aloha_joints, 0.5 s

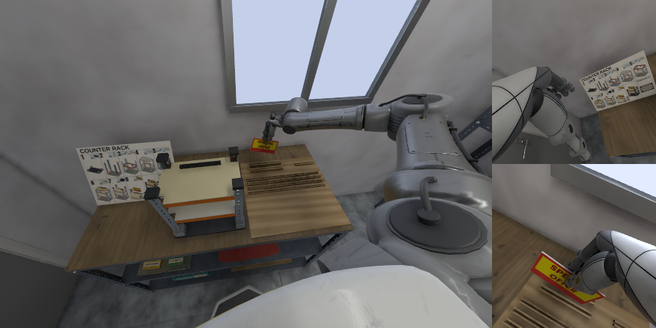R joints 59 74 -77 99 67 -38 65, 692 -380 1069, -9 32 -94, 98 -16 -15, 0, tips 17 44 135, 25 58 136, 7 58 135, -11 57 132. L joints 43 96 -8 121 90 -86 42, 537 441 1434, 0 0 -100, -100 0 0, 104, tips 9 10 133, 25 -112 135, 7 -113 135, -11 -113 131. Torso joints 903. Base. Head -23 47. Camera 129 -31 1602, 63 -26 -73, -39 -92 0
[0.752, 1.670, -0.139, 2.106, 1.574, -1.501, 0.735, 1.00, 0.009, 0.010, 0.133, 0.025, -0.112, 0.135, 0.007, -0.113, 0.135, -0.011, -0.113, 0.131, 1.023, 1.295, -1.341, 1.724, 1.178, -0.670, 1.129, 0.00, 0.017, 0.044, 0.135, 0.025, 0.058, 0.136, 0.007, 0.058, 0.135, -0.011, 0.057, 0.132, 0.903, 0.000, 0.000, 0.000, -0.398, 0.819]

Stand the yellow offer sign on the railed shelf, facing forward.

[0.769, 1.667, -0.143, 2.099, 1.579, -1.513, 0.732, 1.00, 0.009, 0.010, 0.133, 0.025, -0.112, 0.135, 0.007, -0.113, 0.135, -0.011, -0.113, 0.131, 1.166, 1.189, -1.332, 1.879, 1.079, -0.913, 1.344, 0.00, 0.018, 0.061, 0.128, 0.023, 0.048, 0.132, 0.007, 0.055, 0.134, -0.011, 0.056, 0.131, 0.899, 0.000, 0.000, 0.000, -0.400, 0.820]
